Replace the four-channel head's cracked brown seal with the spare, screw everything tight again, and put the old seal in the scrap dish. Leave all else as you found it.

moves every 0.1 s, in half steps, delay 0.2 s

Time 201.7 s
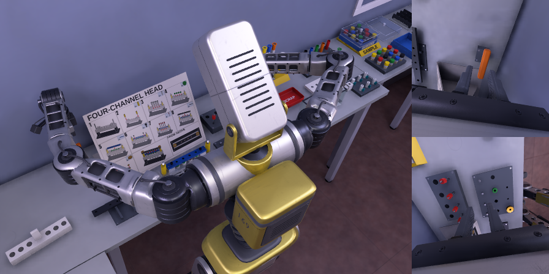C550 R547764510500600500557500418027e616695492 L391762459499600500443500582032e419707392

L569494426
L575500425
L580502431e494494419
L586504440
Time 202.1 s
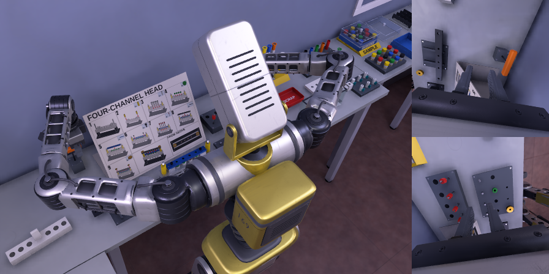C550 R547764510500600500557500418027e616695492 L403759445499600500443499582032e415707376

L595504456
L602504474
L603504494
L604506514
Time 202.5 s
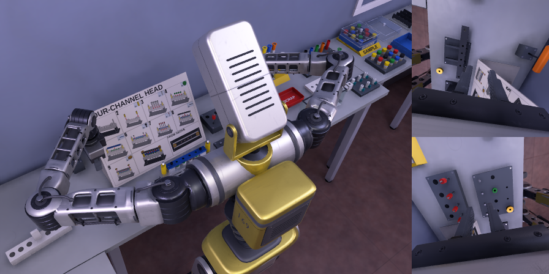C550 R547764510500600500557500418027e616695492 L425759432499600500443499582032e414706361

L602506528
L600506538
L596504543501500498503e511510584
L596504543
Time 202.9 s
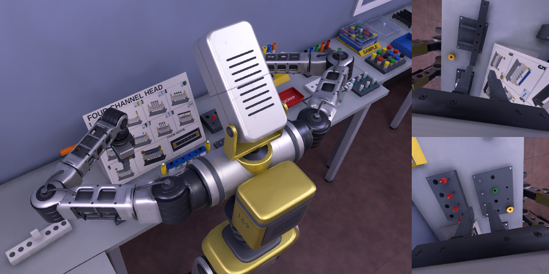C550 R547764510500600500557500418027e616695492 L447760437499600500443500582032e415710373

L596504543
L595504545
L595504545
L595504545
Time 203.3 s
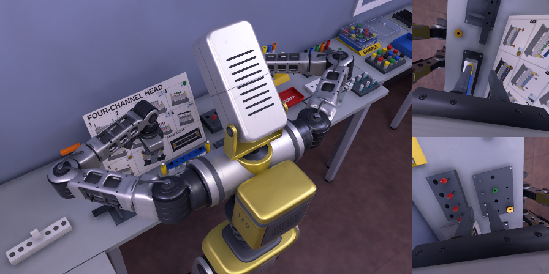C550 R547764510500600500557500418027e616695492 L466761445500600500443500582035e419712388

L589508540
L576516534
L555528525
L530544516
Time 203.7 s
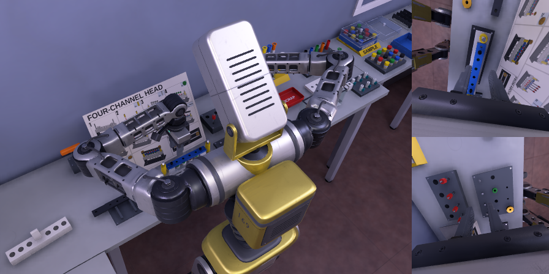C550 R547764510500600500557500418027e616695492 L488763455500600500443500582035e432716411

L513554506
L503554502
L500546500
L500534500
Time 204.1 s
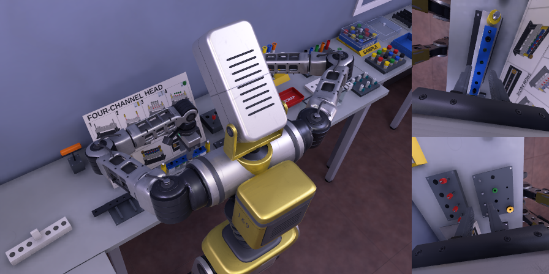C550 R547764510500600500557500418027e616695492 L493772457500600500443500582035e436720413

L498522499
hold
hold
hold
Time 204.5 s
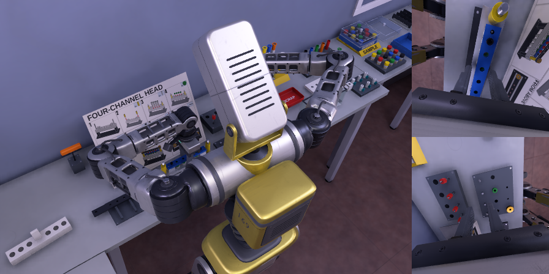C550 R547764510500600500557500418027e616695492 L493779457500600500443500582035e436724412

L500500500500500500465
hold
hold
hold
L500498500e499492504
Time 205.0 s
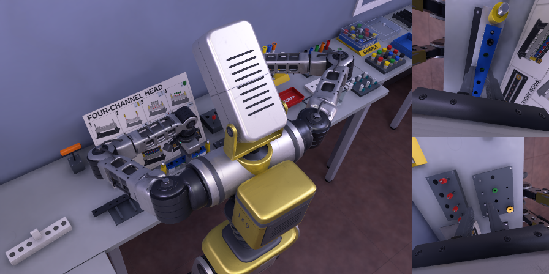C550 R547764510500600500557500418027e616695492 L493779457500600500443500582021e436724412

L500494500
L502492501
L500492500
L500490500
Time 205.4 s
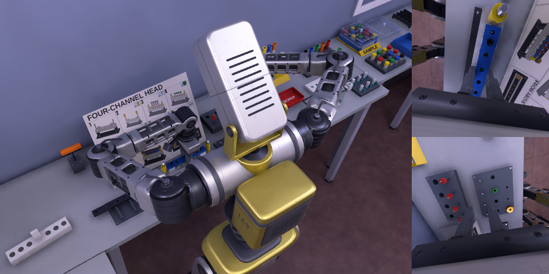C550 R547764510500600500557500418027e616695492 L493778457500600500443500582021e436723412

L500490500
L500494500
hold
hold
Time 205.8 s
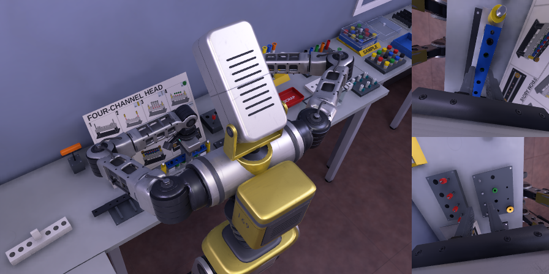C550 R547764510500600500557500418027e616695492 L493777457500600500443500582021e436722412

R494500491 L500488500
R486498481 L500476500
R472496467 L500460500
R459496450 L498448499
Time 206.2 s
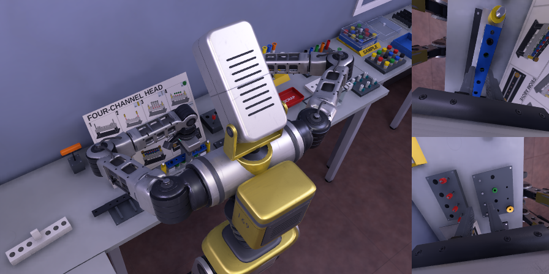C550 R547764509500600500557500418027e615695492 L493776457500600500443500582021e436722412

R447494435 L492450494
R441492426500500500503e443492520 L483464486
R437492421e433488520 L465480469
R435492420e427490519 L446494454
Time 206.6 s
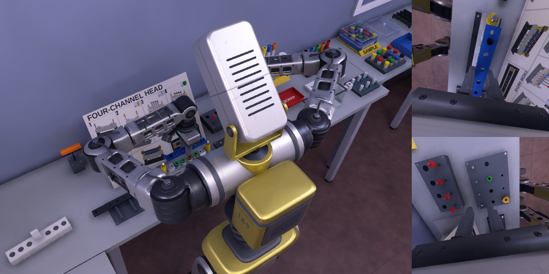C550 R536763497500600500557500418029e605694496 L491765456500600500443500582021e433716412

R435494420e418492515 L433500443
R435496425 L425502435
R430498429 L422502433
R425504433 L420502432
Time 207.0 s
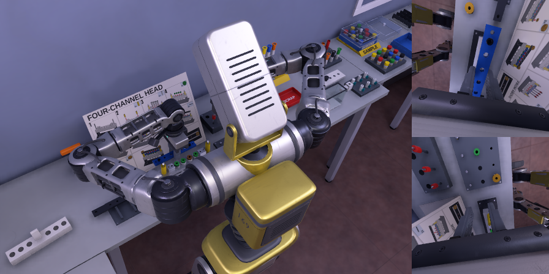C550 R524761482500600500557500418030e592693499 L481763447500600501443500582021e425715401

R422508437 L420500432
R422510440 L422502433
R431510449 L422504433
R443508459 L424508434
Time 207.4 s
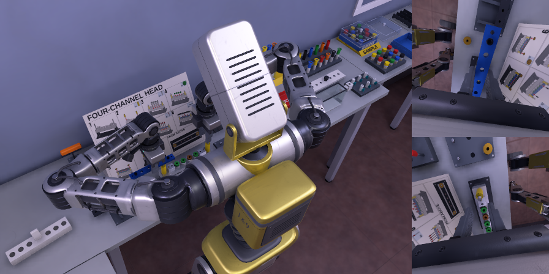C550 R507762467500600500557500418030e570694499 L463764433500600500443500582021e416713377

R460506470 L434526444
R475504483 L448546455
R490502493 L467572473
L485590487
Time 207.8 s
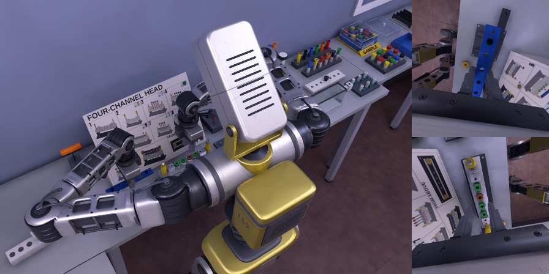C550 R494764458500600500557500418030e554696495 L447767419500600501443500582021e415708354

R500500500 L496598495e502522511
L498598499e502528518
L499582502
L501564498
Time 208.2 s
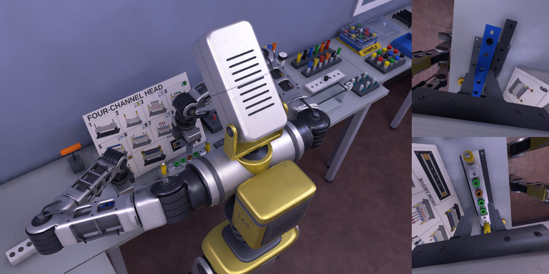C550 R493764457500600500557500418030e553696494 L442788415500600500443500582021e417713351

L500542500
L500526500
hold
L500502500
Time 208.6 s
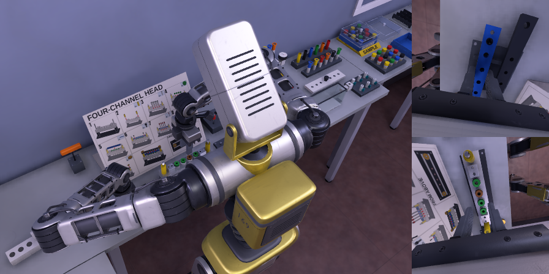C550 R493764457500600500557500418030e553696494 L442801415500600500443500582021e418718353

hold
hold
R504508505 L500500500500500500511
R509518508
R512534508
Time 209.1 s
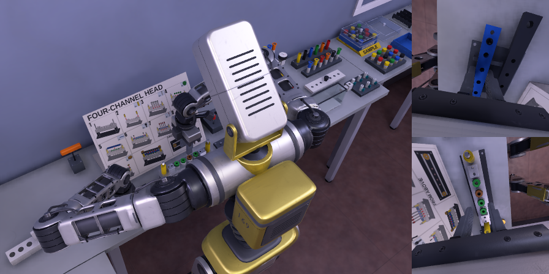C550 R493764457500600500557500418030e553696494 L442802415500600500443500582021e418718353

R513546509
R510550507
R503546502
R500536500 L500494500
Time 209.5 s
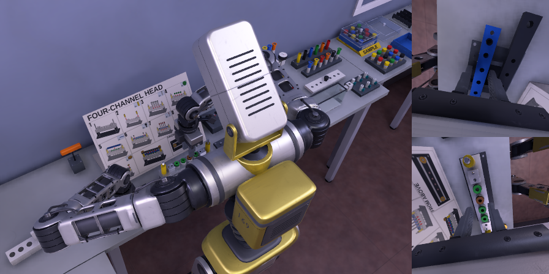C550 R495772459500600500557500418030e555701495 L442802415500600500443500582032e418718353

R500524500 L500484500
R500512500 L500468500
L500454500
L500448500
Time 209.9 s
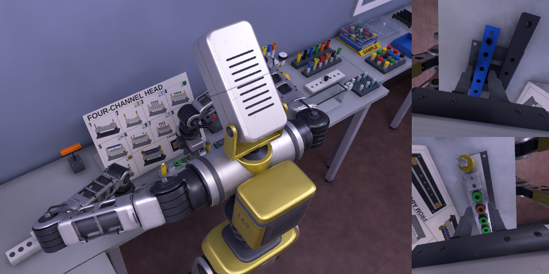C550 R495779459500600500557500418030e555704495 L442800415500600500443500582032e418717353

L500452500
L500464500
L500478500
L500490500
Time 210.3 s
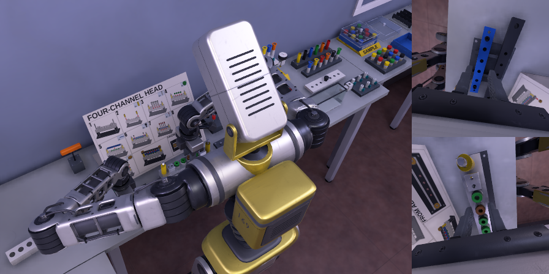C550 R495780459500600500557500418030e555705495 L442789415500600500443500582032e417713350

hold
hold
R500500500500500500470 L509496504506498492500
L523490506515498478497
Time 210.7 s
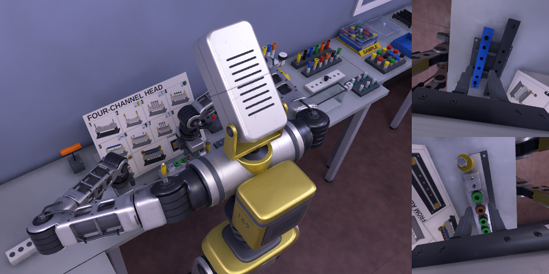C550 R495779459500600500557500418030e555705495 L442786415500600500443500582032e417712350

L543480507528498461500
R500500500 L560468511540496445500
Re496490499 L563462514545494441500
L559462516545492444500
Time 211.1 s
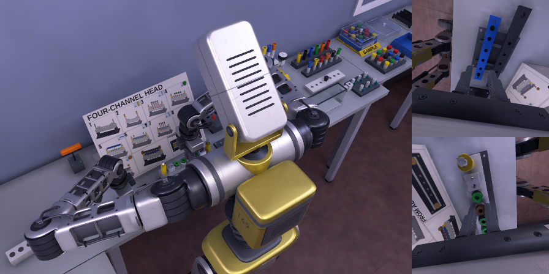C550 R495779459500600500557500418018e555705495 L449783416522596515442500582032e419708340

L555462515543492447496
R500494500 L551466520537488455500
R500490500 L551472525535484463500
R500488500 L550474526532484466500
